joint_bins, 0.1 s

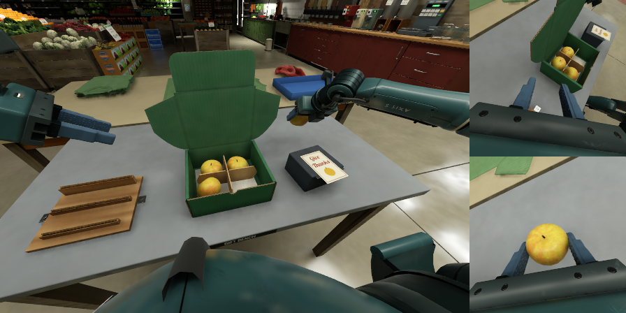R joints 102 70 -100 105 -113 58 52, 566 -367 121, 65 -3 -76, -13 -99 -8, 66. L joints 101 73 -79 119 -62 61 -18, 426 179 234, 32 -67 -67, -90 -43 0, 44. Torso joints 282. Base. Head -13 43. Camera 110 -18 414, 71 -16 -69, -22 -98 0

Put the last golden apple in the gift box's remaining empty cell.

132 128 132 140 132 143 140 143 128 128 128 128 128 128 128 102 128 128 128 128 128 128
